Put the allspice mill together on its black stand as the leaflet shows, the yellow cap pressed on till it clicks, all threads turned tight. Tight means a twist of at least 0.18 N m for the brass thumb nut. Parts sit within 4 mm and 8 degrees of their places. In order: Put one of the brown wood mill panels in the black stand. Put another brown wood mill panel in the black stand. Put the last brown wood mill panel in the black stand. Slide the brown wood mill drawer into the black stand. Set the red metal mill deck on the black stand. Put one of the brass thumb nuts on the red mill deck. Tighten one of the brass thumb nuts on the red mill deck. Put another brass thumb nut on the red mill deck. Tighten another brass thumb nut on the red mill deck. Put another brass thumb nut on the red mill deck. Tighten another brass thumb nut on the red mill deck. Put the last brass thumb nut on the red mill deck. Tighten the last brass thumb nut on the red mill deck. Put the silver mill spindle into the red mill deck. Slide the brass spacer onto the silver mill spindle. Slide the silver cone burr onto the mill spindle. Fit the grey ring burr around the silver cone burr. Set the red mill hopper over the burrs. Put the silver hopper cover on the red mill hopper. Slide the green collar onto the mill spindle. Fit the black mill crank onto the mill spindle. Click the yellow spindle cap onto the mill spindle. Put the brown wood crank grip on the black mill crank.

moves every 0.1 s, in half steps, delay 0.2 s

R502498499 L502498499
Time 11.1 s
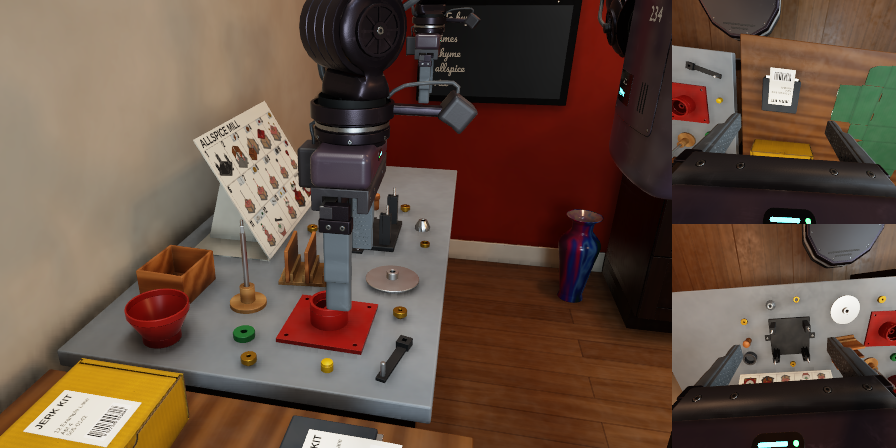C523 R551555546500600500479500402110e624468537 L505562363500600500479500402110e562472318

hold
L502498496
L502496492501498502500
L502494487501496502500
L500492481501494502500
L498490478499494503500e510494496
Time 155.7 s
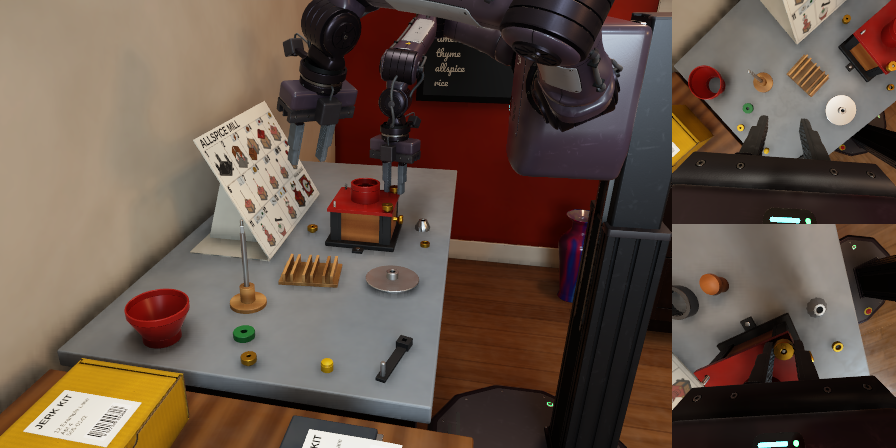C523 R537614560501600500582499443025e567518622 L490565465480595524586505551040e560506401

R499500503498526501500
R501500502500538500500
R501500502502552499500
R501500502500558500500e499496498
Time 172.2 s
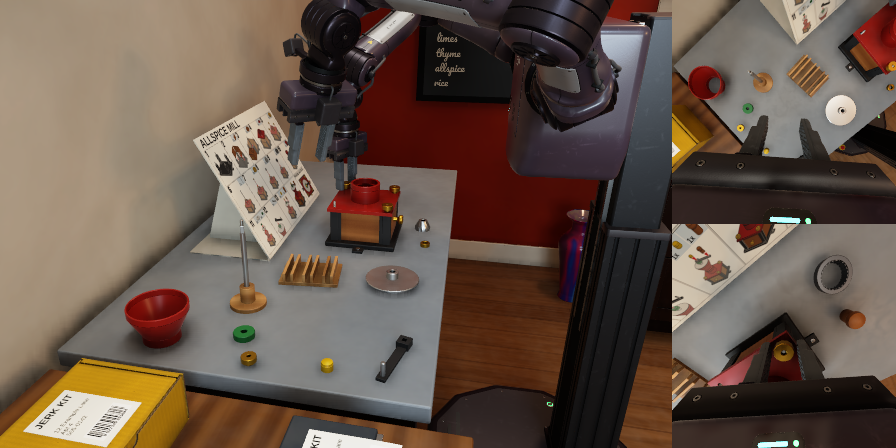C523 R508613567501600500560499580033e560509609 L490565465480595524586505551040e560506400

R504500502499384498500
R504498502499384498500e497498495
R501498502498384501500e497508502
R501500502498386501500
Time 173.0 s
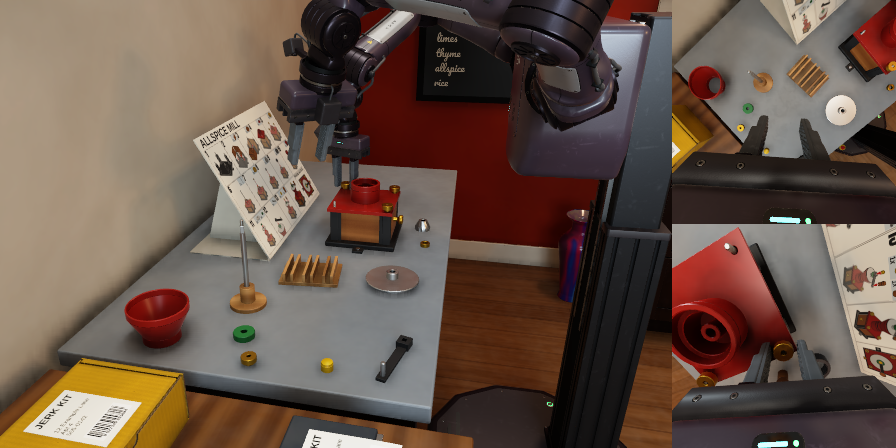C523 R508613567500600501411500545033e560509609 L490565465480595524586505551040e560506400

R502500503497416499500
R501498502498460501500
hold
hold
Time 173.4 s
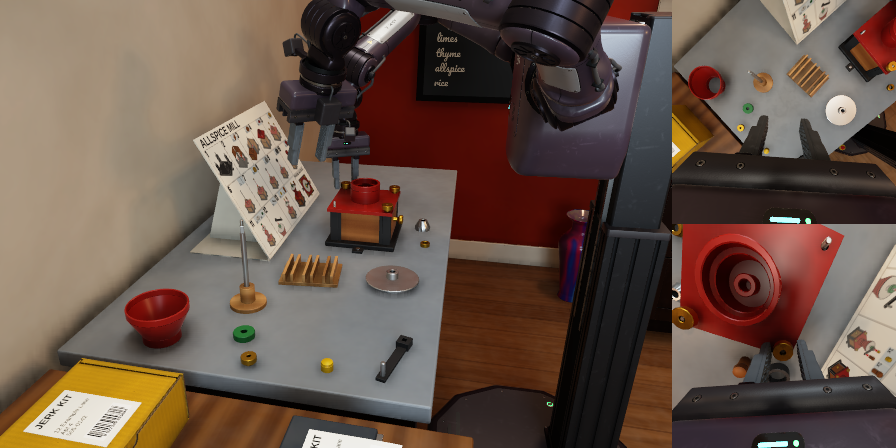C523 R508614567501600501403501477033e560508608 L490565465480595524586505551040e560506400

hold
hold
hold
hold
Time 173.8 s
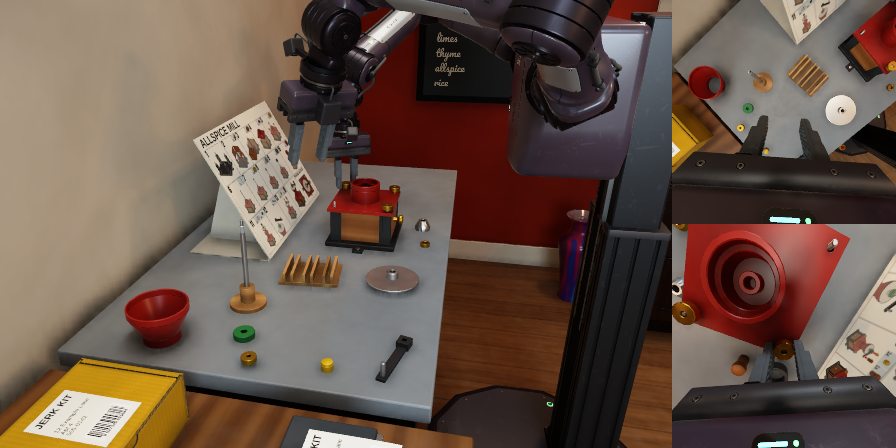C523 R509613567501600501403501475025e560508608 L490565465480595524586505551040e560506400

R500500500500512500500
R500500500500528500500
R500500500501536502500
R500500500501538502500
R500500500500540500500
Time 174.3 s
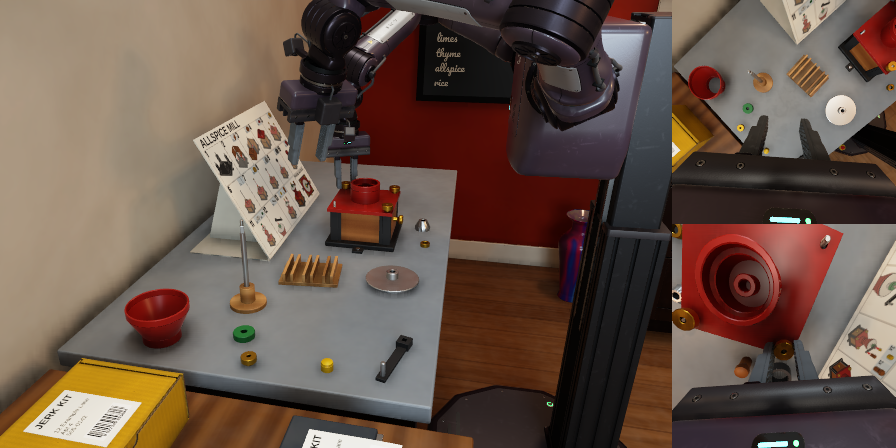C523 R509613567501600501401501485024e560508609 L490565465480595524586505551040e560506400

R500500500498540501500
R500500500498560501500
R500500500501594502500
R500500500501614502500
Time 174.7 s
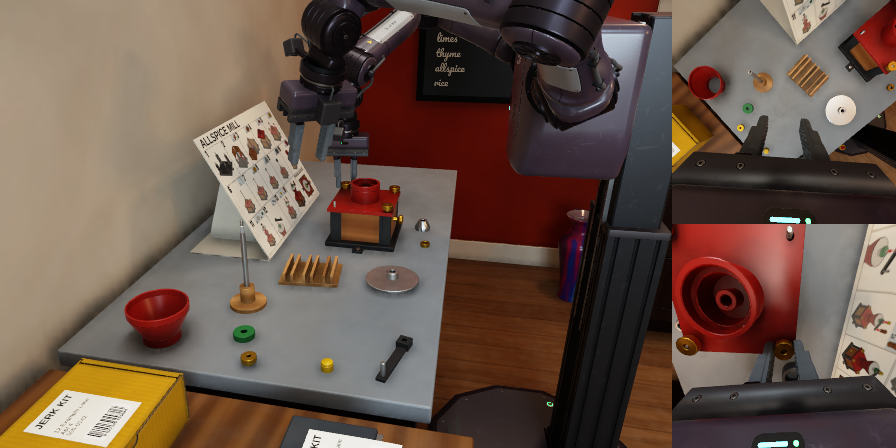C523 R509613567501600501401501514024e560511610 L490565465480595524586505551040e560506400

R500500500501618502500e496528509
R500500500501618502500
R500500500501620502500
R500500500501620502500e499516506
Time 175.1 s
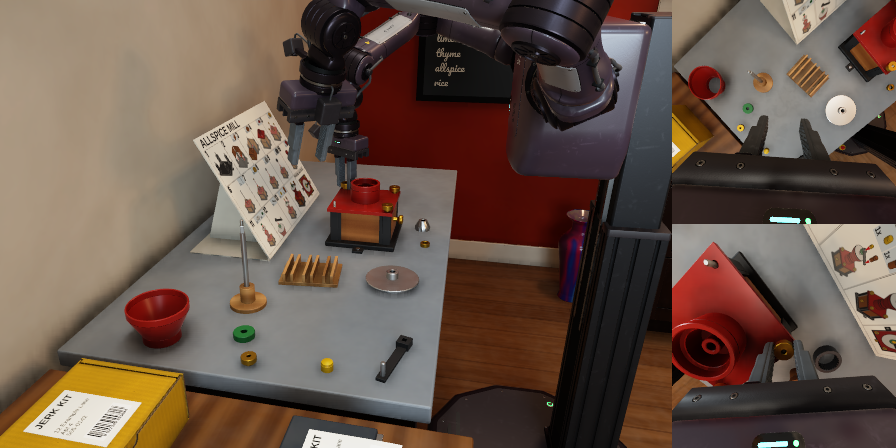C523 R509613567501600501448500585024e560517613 L490565465480595524586505551040e560506400

R500500500499620503500e499502498
R500500500501620502500e499500498
R500500500501618502500e498500497
R502500499500598500500
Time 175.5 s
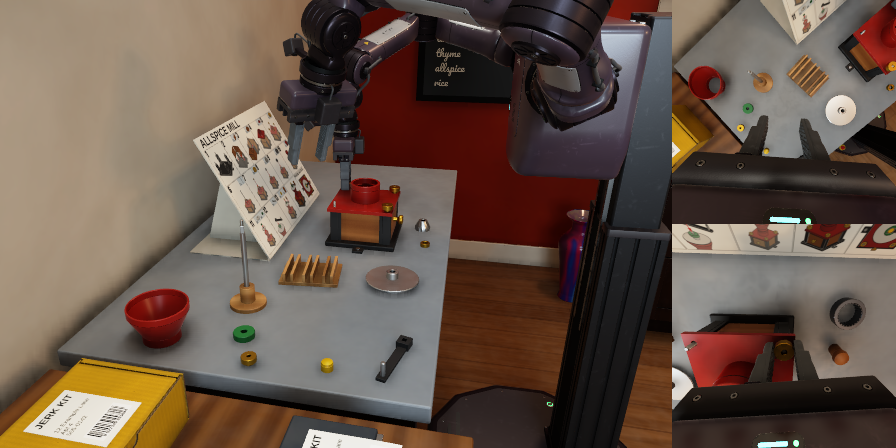C523 R508613567501600500523500597024e560519614 L490565465480595524586505551040e560506400

R502500499500566500500
R502500499500546500500e496506498
R502500499500540500500e496494493
R502500499500538500500e498488492
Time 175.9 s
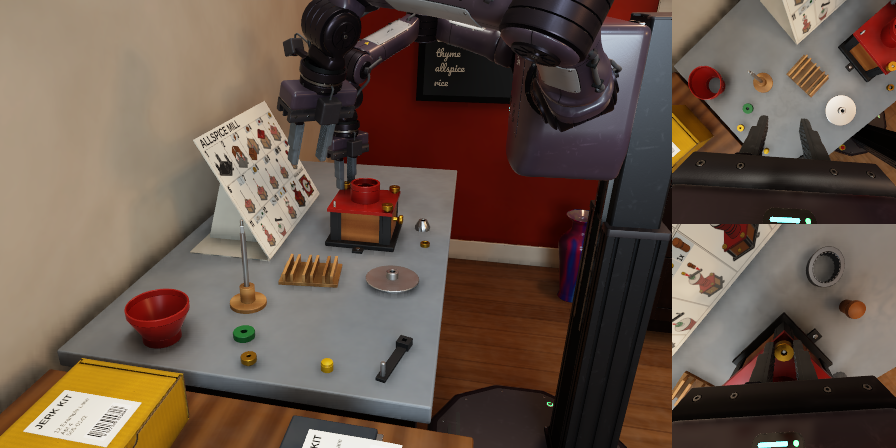C523 R508613568501600500581500559023e560520615 L490565465480595524586505551040e560506400

R500500500500538500500
R500500500501558502500
R500500500501592502500e496506498
R499500498500612500500e495504496
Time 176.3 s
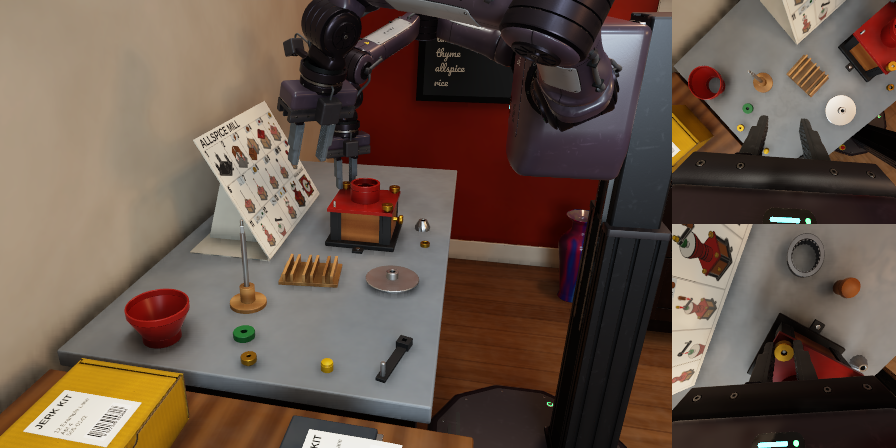C523 R508613568501600500596500527023e560520615 L490565465480595524586505551040e560506400

R499500498500616500500e496498493
R499500498501618502500e497500495
R499500498501618502500e495504496
R499500498500618500500e495504496
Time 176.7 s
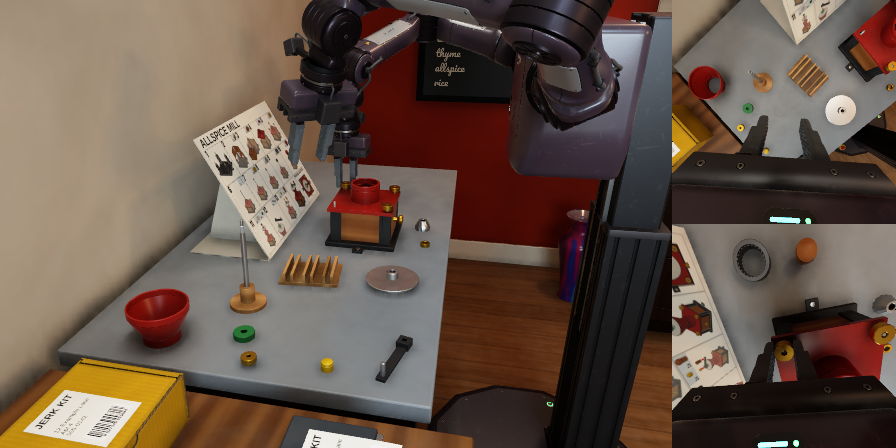C523 R509614568500600500585500447023e560519615 L490565465480595524586505551040e560506400

R497500499501618502500e496506498
R498500501501618502500e497500495
R498500501501618502500
R498500501501586502500e497508499
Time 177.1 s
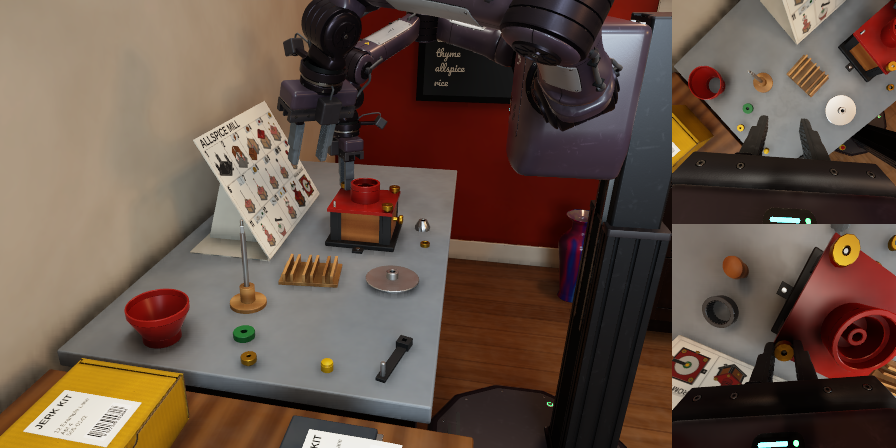C523 R509614567500600500513500401023e560520614 L490565465480595524586505551040e560506400

R498500501501540502500
hold
hold
R501500502500500500500
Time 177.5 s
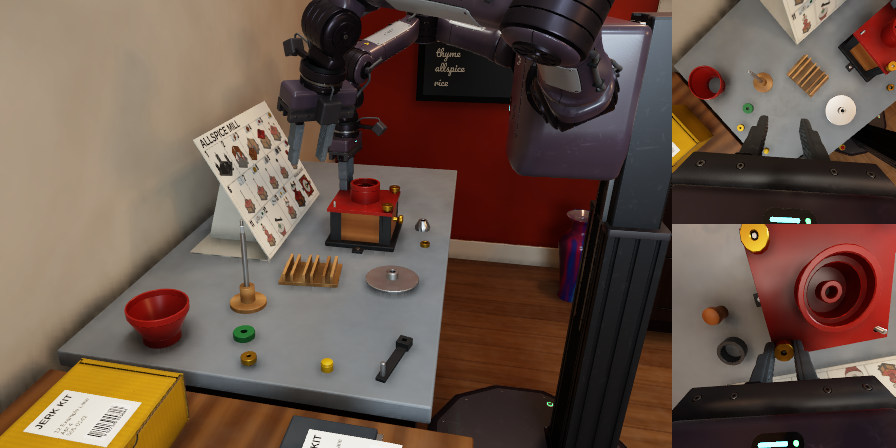C523 R509614567500600500463501407023e560521615 L490565465480595524586505551040e560506400

hold
hold
hold
R501500502500500500510
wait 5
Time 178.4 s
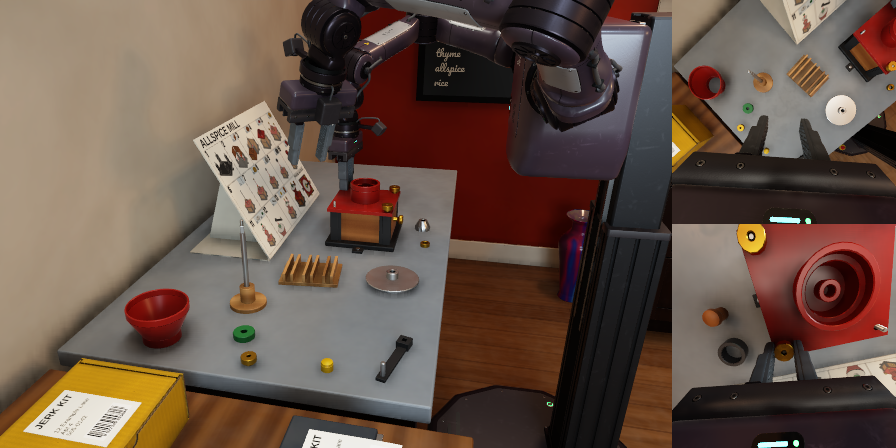C523 R509614567501600500462501407023e560521615 L490565465480595524586505551040e560506400

R503498501500494500500
R503498501501454502500
R501498502498410501500
R501500502498388501500e498480489
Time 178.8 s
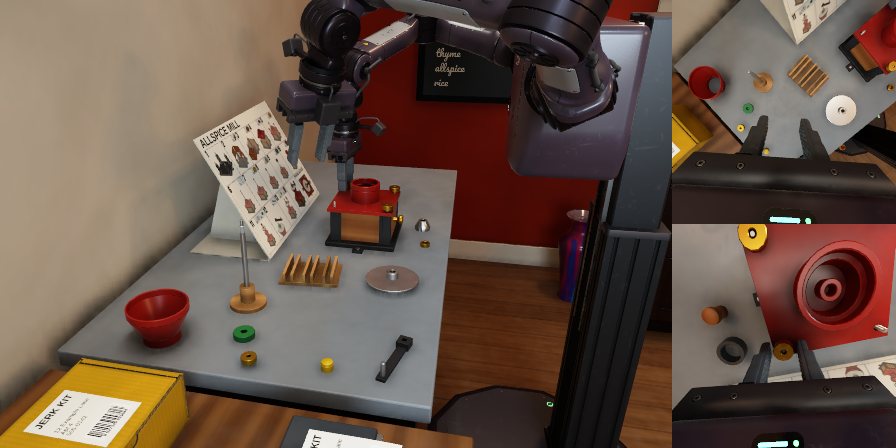C523 R508614567500600501468501405033e560521615 L490565465480595524586505551040e560506400

R500500500498384501500
R503498501500384500500e497474483
R503498501500384500500
R503498501500384500500e498474482
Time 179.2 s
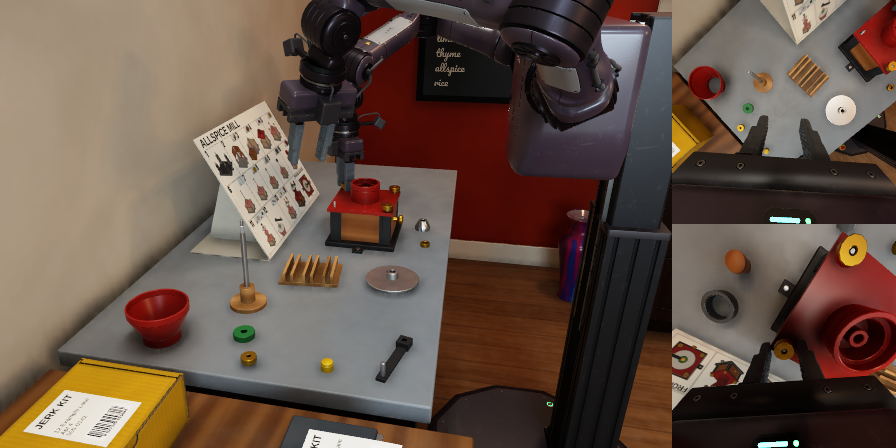C523 R508614567500600500558500419033e560515613 L490565465480595524586505551040e560506400

R503498501498382501500
R503498501498382501500e498488489
R504498502500384500500
R504500502500384500500e494502494
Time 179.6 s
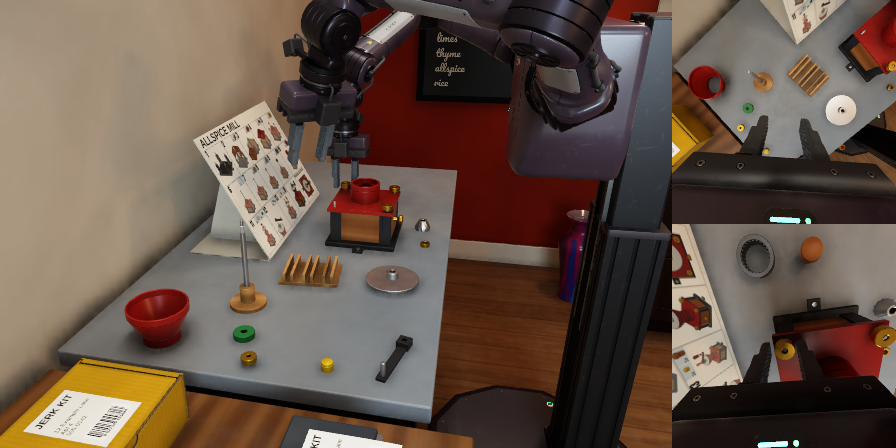C523 R508614567500600499599500483033e560511610 L490565465480595524586505551040e560506400

R503500501499384498500
R501500502499384498500e495504496
R501498502498382501500e497506499
R503498501498384501500e498502497
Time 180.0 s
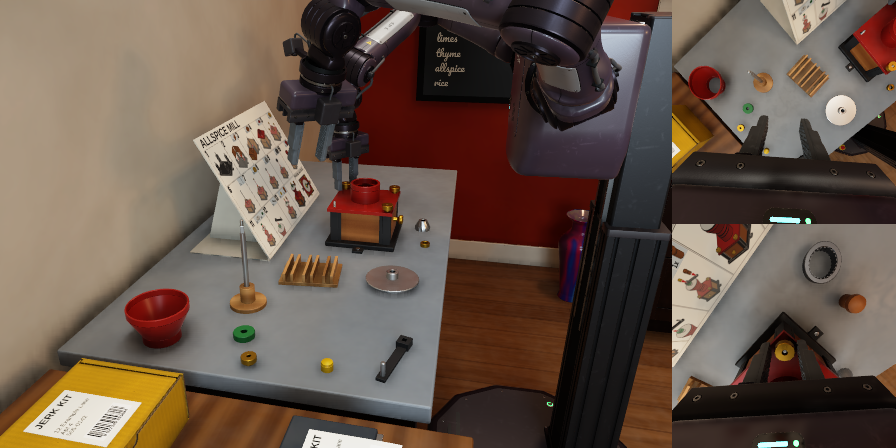C523 R508614567501600500576499565033e560509609 L490565465480595524586505551040e560506400

R503498501498384501500e496504498
R503500501498382501500
R501500502500384500500e497500495
R503498501500382500500e495506496
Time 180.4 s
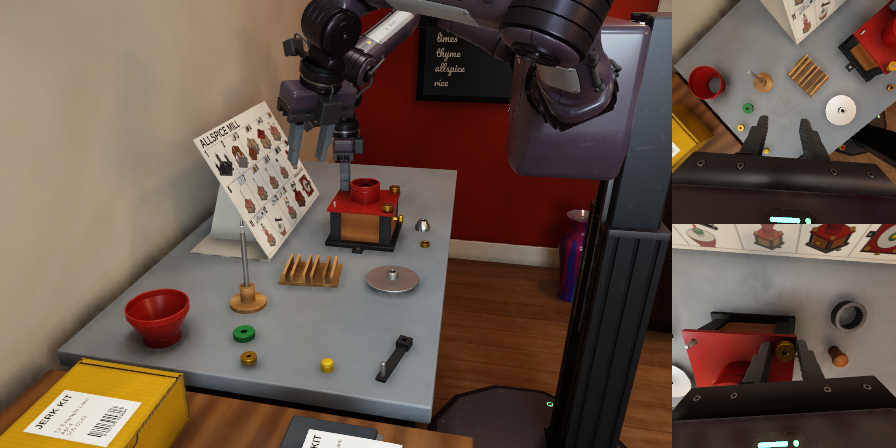C523 R508614567501600500486500599033e560509609 L490565465480595524586505551040e561506400

R504498502499382498500e497504499
R503498501497384499500e497504499
R503500501498384501500
R501500502498384501500e496506498
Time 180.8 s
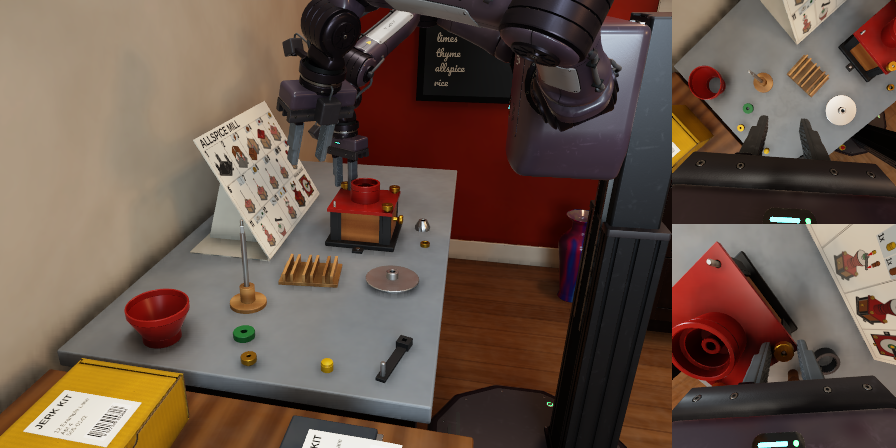C523 R508614567501600501421501561033e560510609 L490565465480595524586505551040e560506400

R501498502500382500500
R504500502500382500500
R503498501498388501467
R503498501498428501500
